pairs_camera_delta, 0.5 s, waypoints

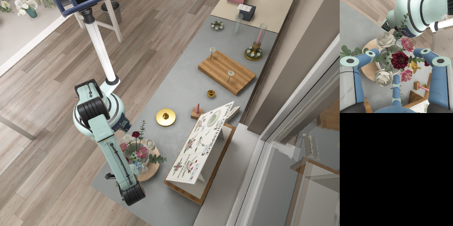R -216 251 1030, -31 -22 93, 57 -82 -1, 85, tips 0 -51 147, 44 25 146, -44 25 146. Base. Camera 1236, -7 -50 -87

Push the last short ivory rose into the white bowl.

position x=+6 y=-22 z=-78 rotation rx=-16.3 ry=+8.4 rz=-3.6 grip=+1 thumb thumb_x=+0 thumb_y=+0 thumb_z=+0 index index_x=+0 index_y=+0 index_z=+0 middle middle_x=-1 middle_y=+0 middle_z=+0 | base forward=+0 left=+0 turn_left=+0.0
